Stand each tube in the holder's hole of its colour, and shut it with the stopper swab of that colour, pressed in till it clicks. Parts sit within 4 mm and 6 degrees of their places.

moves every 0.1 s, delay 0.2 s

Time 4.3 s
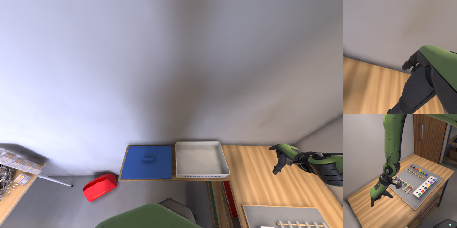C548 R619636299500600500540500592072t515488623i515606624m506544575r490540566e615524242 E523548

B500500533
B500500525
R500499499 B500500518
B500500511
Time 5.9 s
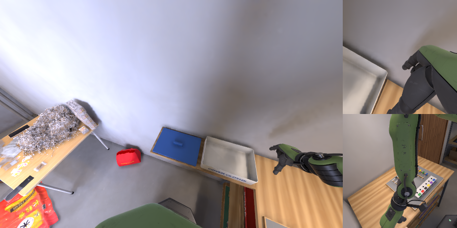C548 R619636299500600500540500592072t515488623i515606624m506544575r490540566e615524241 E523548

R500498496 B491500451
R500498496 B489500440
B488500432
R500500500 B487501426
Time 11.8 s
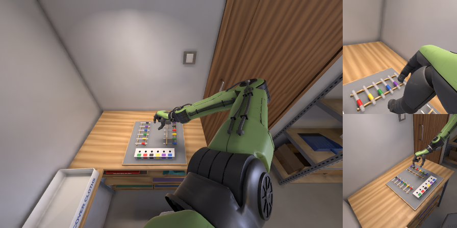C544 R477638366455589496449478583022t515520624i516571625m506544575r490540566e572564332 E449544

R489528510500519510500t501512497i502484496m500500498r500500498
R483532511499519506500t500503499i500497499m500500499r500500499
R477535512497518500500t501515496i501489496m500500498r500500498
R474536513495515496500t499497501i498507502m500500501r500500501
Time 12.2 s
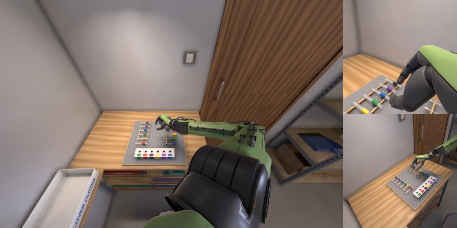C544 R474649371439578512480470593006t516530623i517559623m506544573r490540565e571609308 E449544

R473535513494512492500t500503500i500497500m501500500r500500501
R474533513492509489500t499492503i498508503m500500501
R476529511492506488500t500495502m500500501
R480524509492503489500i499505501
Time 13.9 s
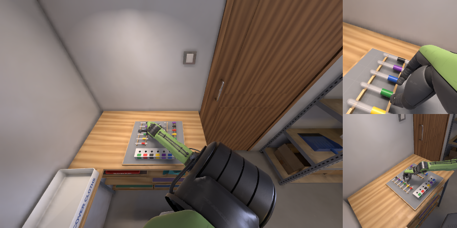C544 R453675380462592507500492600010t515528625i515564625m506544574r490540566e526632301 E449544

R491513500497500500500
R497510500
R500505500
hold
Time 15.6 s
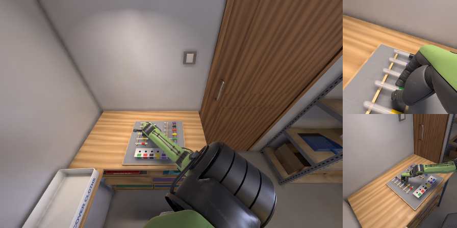C544 R446677379463593503498496600002t515534625i516559626m506544572r490540564e519632302 E449544

R498485481517475488500
R497486477520471486500
R497487473523469484500
R498488471524469483500
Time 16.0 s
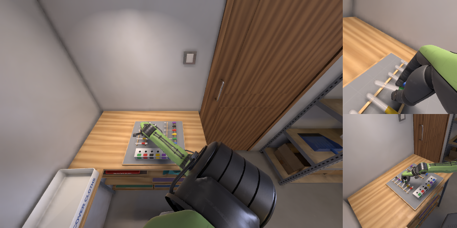C544 R446671373475596513467479592002t515534625i516559626m506544572r490540564e524634297 E449544

R499490471525470482500
R499491470527471482500
R499492470528472483500
R500492469529474483500
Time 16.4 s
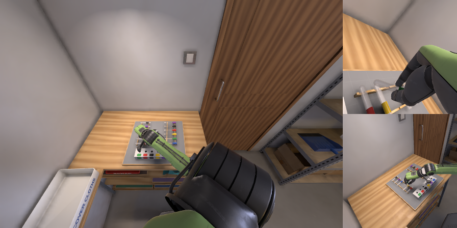C544 R446665363488591539425466557002t515534625i516559626m506544572r490540564e530637287 E449544

R501492469530476483500
R502493469531478483500
R502495470530480483500
R503496472527484484500
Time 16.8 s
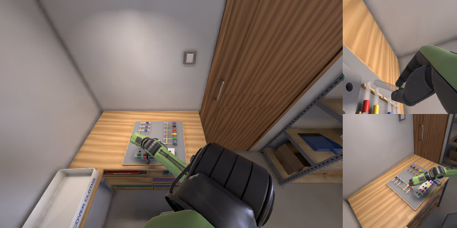C544 R446661352488571570404473511002t515534625i516559626m506544572r490540564e535639273 E449544

R503500476523488487500
R502505482519491490500
R501510489513494494500
R500512495506498497500
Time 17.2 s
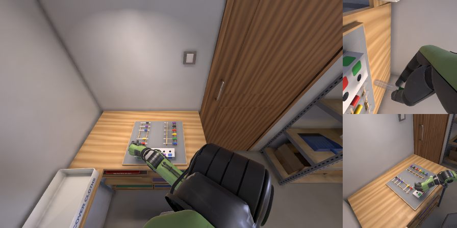C544 R447659342483544588402494484002t515534625i516559626m506544572r490540564e537639260 E449544

R500511499
hold
hold
R500499500500500500500
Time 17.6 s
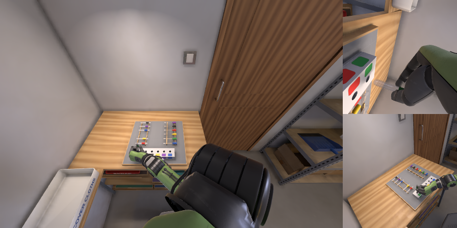C544 R447663340481537591402500480002t515534625i516559626m506544572r490540564e537639258 E449544

hold
R500500500
hold
R500503500
R499506500
R499507500
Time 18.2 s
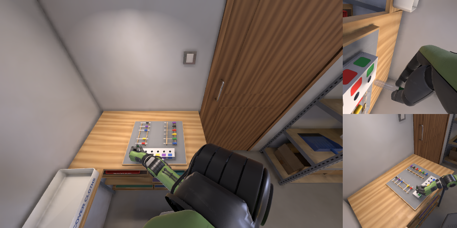C544 R447663340481537591402500480002t515534625i516559626m506544572r490540564e537639258 E449544

R499506500
R500507500
R500509500
R500511500
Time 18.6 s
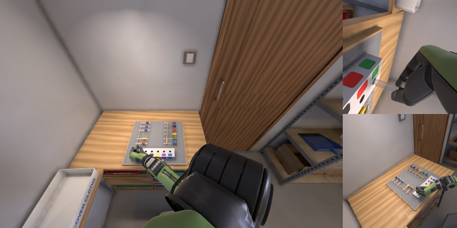C544 R447666340481537591402500480002t515534625i516559626m506544572r490540564e537639258 E449544

R500511500
R500511500
R500509500
R500506500
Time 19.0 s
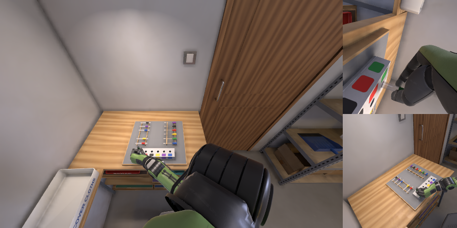C544 R447670340481537591402500480002t515534625i516559626m506544572r490540564e536639258 E449544

R500503500
hold
hold
hold
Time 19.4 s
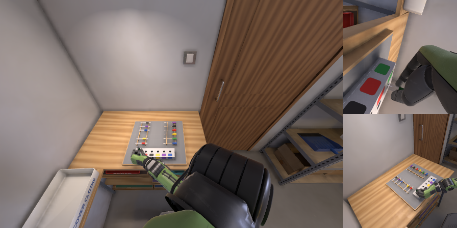C544 R447673340481537591402500480002t515534625i516559626m506544572r490540564e536640258 E449544

Rt500502500i500499500
Rt501500500i500499500
Rt500498500i500501500
Rt500497500i500503500
Rt500496500i500504500
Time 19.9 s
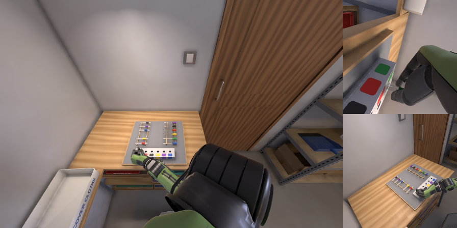C544 R447673340482537591402500480003t515533625i516560626m506544572r490540564e536640258 E449544

Rt500495500i499505500m500500501r500500501
hold
Rt500499499m500500502r500500502
hold
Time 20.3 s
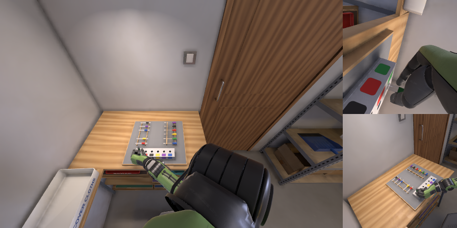C544 R447673340482537591402500480011t515528625i515564626m507544573r490540564e536640258 E449544

hold
R500499497
R501496494
R505493489499500500500
R510490484497501501500
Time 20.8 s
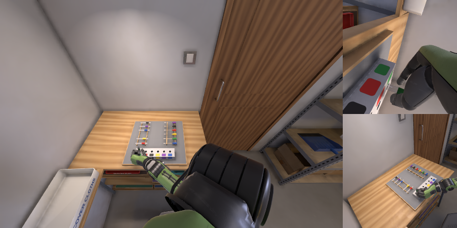C544 R447672339481537591402500480010t515529624i515565626m507544574r490540566e536639257 E449544

R518491484492503503500
R528493489485505506500
R534496499480507506500
R537497511476510506500
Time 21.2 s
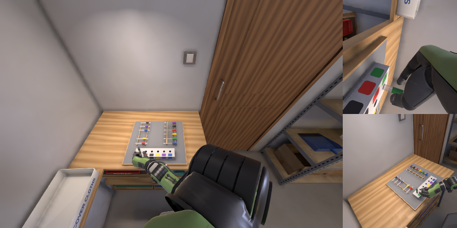C544 R455669333483547586402494484010t515529624i515565626m507544574r490540566e544637253 E449544

R537497521474513505500
R537497529474518504500
R537498532475522504500
R536498533477526506500
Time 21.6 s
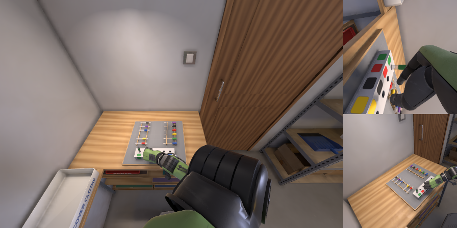C544 R471669339493574567401484507010t515529624i515565626m507544574r490540566e562631271 E449544

R535499532479530507500
R533500532481533507500
R532501532484535508500
R531502531487536509500
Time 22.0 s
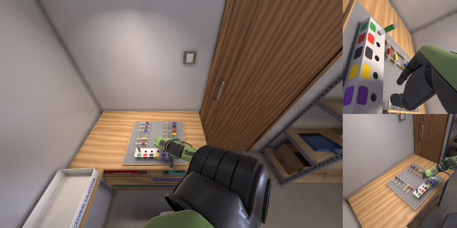C544 R485669349506590544412484544010t515529624i515565626m507544574r490540566e570622287 E449544

R530503529489536510500
R529504526492535511500
R527504523494533510500
R523504519496529510500
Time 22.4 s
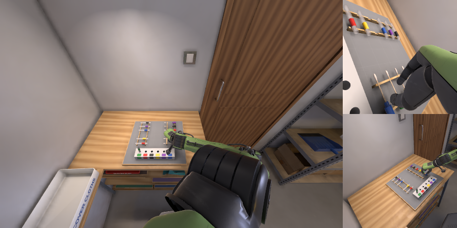C544 R500671362509598520453486587010t515529624i515565626m507544574r490540566e574613300 E449544

R519504515497524509500
R516504512499519507500
R512503509499515505500
R509502506500511504500
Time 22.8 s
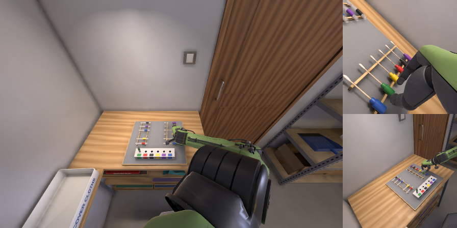C544 R508673368502599513489487599010t515529624i515565626m507544574r490540566e574611303 E449544

R505501503500506502500
hold
hold
R500500500500500500500
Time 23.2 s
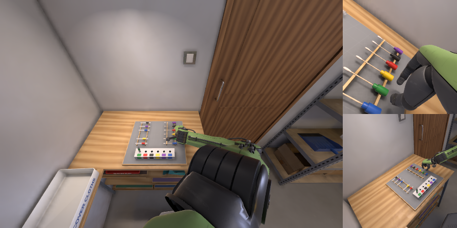C544 R511674370500599513500487599010t515529624i515565626m507544574r490540566e574610303 E449544

hold
R498500500
R493501500
R488503500499500500500
R484505500498501500500
R485508500497501500500
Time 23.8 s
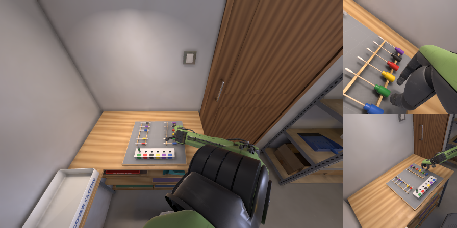C544 R508675370500599512500488599010t515529624i515565626m507544574r490540566e571613302 E449544

R489512500497500500500
R495513500
R499510500499500501500
R501506500
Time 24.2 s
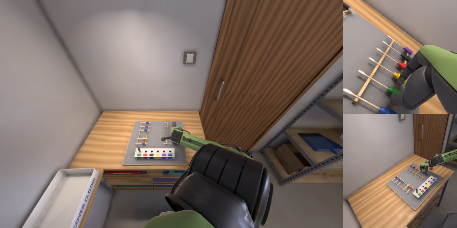C544 R504679370500600508500492600010t515529624i515565626m507544574r490540566e565620300 E449544

R501503500500500500500
R500501500
hold
hold
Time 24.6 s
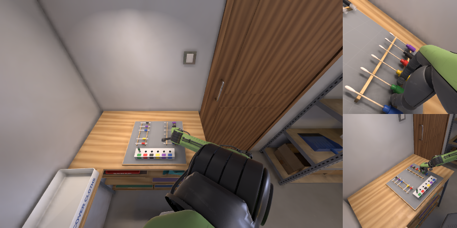C544 R504681370500600508500492600010t515529624i515565626m507544574r490540566e564620299 E449544

Rt500505500i501493499
hold
Ri501494500
hold
Ri500499499m500500499r500500499
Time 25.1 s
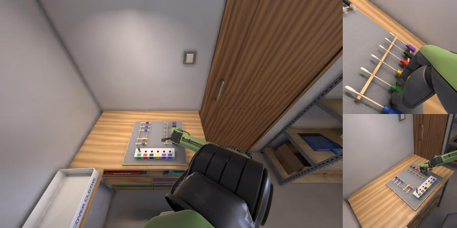C544 R504681370500600508500492600004t515532624i516560625m507544574r490540566e564620299 E449544

hold
R500498500m500500498r500500498
R500493500501500500500t500503499i500498500
R498487498502497499500
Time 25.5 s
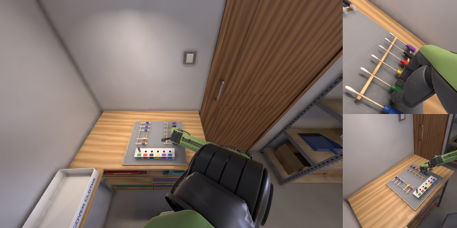C544 R504681370500600508501492600004t515532625i516560625m507544573r490540565e564620299 E449544

R494483496503493498500
R488482494504487496500i500497499
R483483492505480494500t500501500m500500499
R478483490506474491500
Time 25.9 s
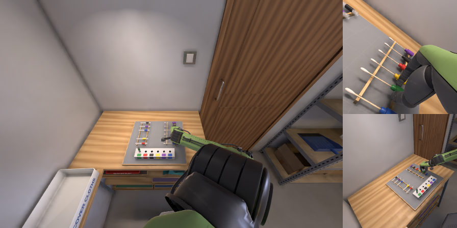C544 R502675369501599511494489599003t515533624i516560626m507544572r490540564e567618301 E449544

R475482488508469490500
R472482486510467490500
R472483484512466489500
R471483482514466489500
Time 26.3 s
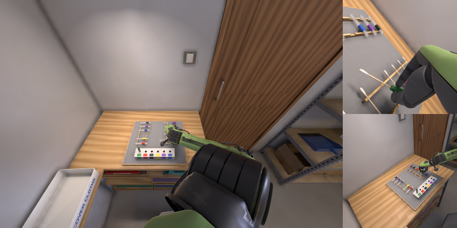C544 R493668365507597522454483587004t515532624i516559625m507544571r490540564e568618300 E449544

R471483481516466490500
R471484481518468490500
R472484481521469490500
R471484482523471491500
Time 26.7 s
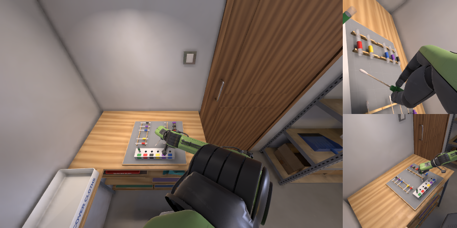C544 R481660359505588546417478551004t515532624i516559625m507544571r490540564e566621295 E449544

R472483481525473492500
R471482481527475493500
R472482480530478494500
R472482480531481496500
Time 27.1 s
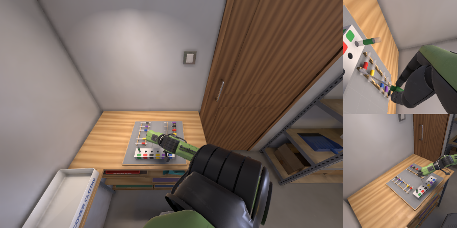C544 R470653353494571570403480511004t515532624i516559625m507544571r490540564e563626289 E449544

R472482479532486497500
R474484480531491498500
R477486483528496499500
R482491487523499500500t501503499i500499500
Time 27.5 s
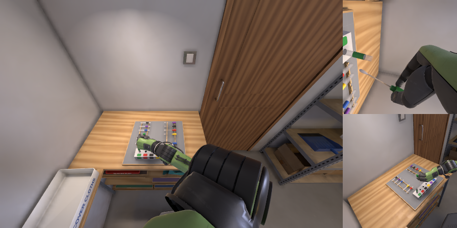C544 R455643345474531591403491476004t515532624i516559625m507544571r490540564e552635268 E449544

R487497491518501500500
R492504495511501500500
R496509498505501500500
R499508500
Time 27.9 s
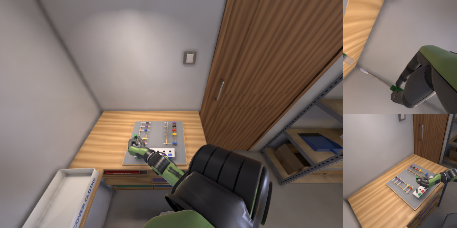C544 R448639340473502596404499473003t516533624i516560626m507544571r490540564e542638256 E449544

R501504501
hold
hold
hold
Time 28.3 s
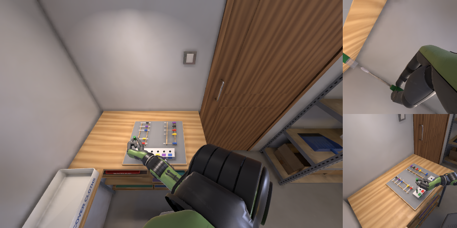C544 R447641339474500597403500474003t516533624i516560626m507544571r490540564e542638255 E449544

R499502502497500499500
R499503505495500499500
R499505504t499501500i500497499
R500508502
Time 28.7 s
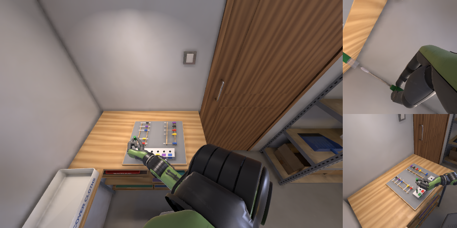C544 R447642340474503596403500474003t516533624i516560626m507544571r490540564e542638257 E449544

R500513499
R500517498
R500522498
R500524499
